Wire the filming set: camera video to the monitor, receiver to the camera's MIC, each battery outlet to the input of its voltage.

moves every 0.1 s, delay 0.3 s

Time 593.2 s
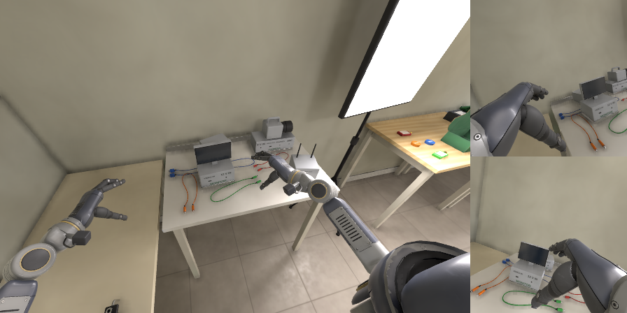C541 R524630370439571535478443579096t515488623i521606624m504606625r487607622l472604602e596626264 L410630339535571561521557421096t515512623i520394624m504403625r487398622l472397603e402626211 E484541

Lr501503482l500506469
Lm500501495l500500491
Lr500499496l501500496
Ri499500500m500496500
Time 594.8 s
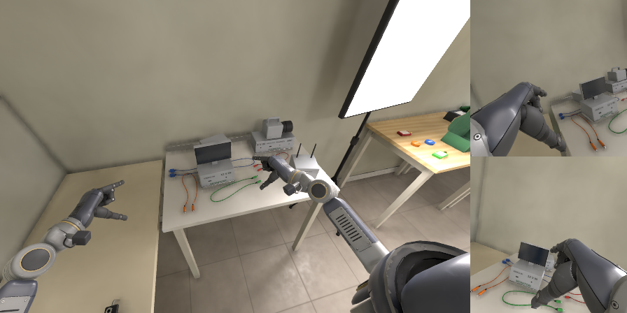C541 R524630370439571535478443579071t515488623i515604624m506544575r490540569l479538562e596626264 L410630339535571561521558421071t515512623i515396624m506457575r490460566l479461560e402626211 E484541

E543541
hold
hold
hold
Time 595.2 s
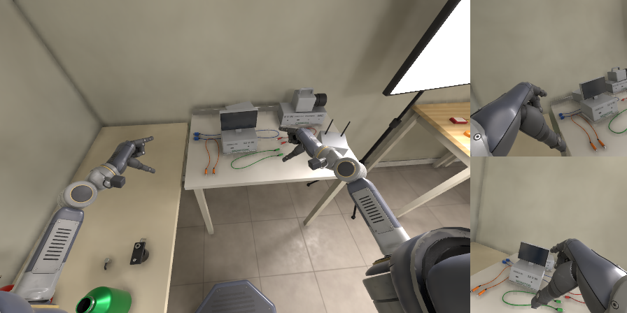C552 R551626364446571546494443582071t515488623i515604624m506544575r490540566l479539560e601622246 L433626356546571553506558418071t515512623i515396624m506457575r490460566l479461560e401622232 E496552

hold
hold
hold
hold
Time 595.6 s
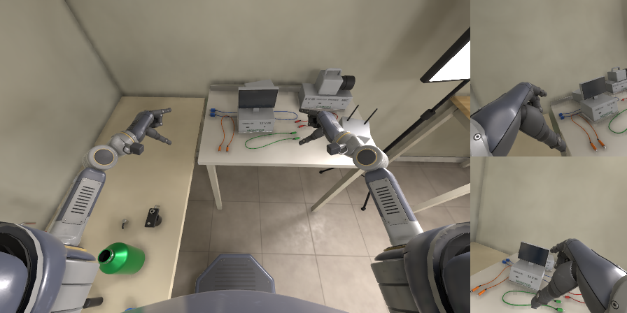C556 R562624361450571550500443582071t515488623i515604624m506544575r490540566l479539560e602620239 L443624361550571549499558418071t515512623i515396624m506457575r490460566l479461560e402620240 E500556

B504497500
B512493500
B521488500
B528483500
B535478500
B542474500
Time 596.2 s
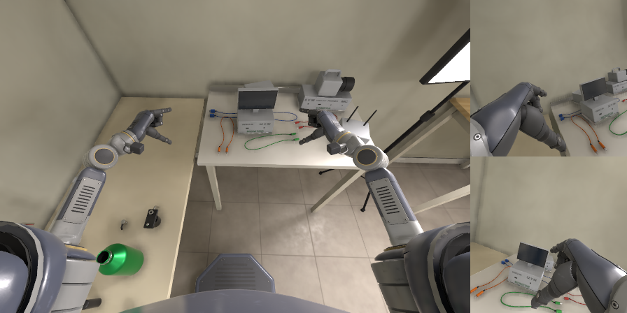C556 R562624361450571550500442582071t515488623i515604624m506544575r490540566l479539560e603620240 L444624362551570550500558418071t515512623i515396624m506457575r490460566l479461560e402620241 E500556

B547471500
B550468500
B553467501
B556466501
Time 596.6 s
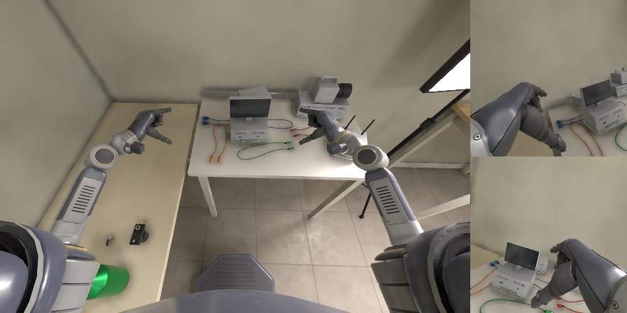C556 R562624361450571550500443582071t515488623i515604624m506544575r490540566l479539560e601620237 L443624362550571549499558418071t515512623i515396624m506457575r490460566l479461560e400620238 E500556

B557465500
B556466500
B553467500
B550469500
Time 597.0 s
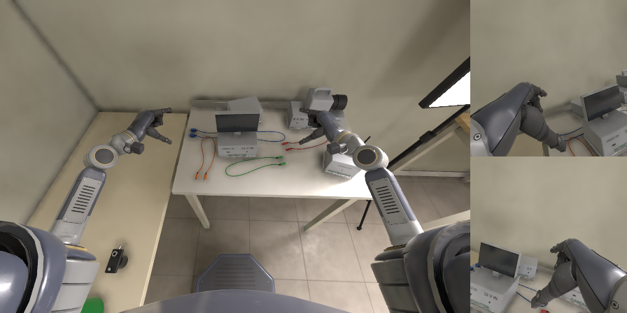C556 R562624361450571550500443582071t515488623i515604624m506544575r490540566l479539560e602620240 L443624362550571549499558418071t515512623i515396624m506457575r490460566l479461560e402620241 E500556

B546471500
B541475500
B535479500
B528483500
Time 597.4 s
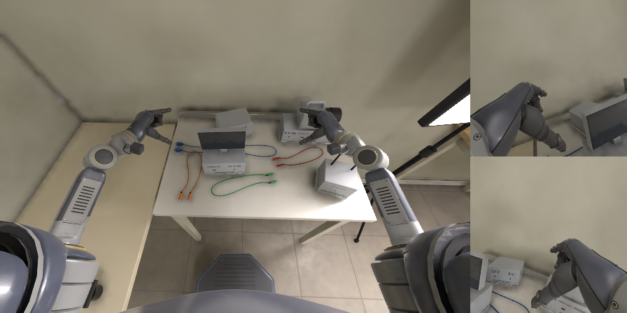C556 R562624360450571550500443582071t515488623i515604624m506544575r490540566l479539560e600620236 L443624361550571549499557418071t515512623i515396624m506457575r490460566l479461560e399620237 E500556

B520487500
B512492500
hold
hold
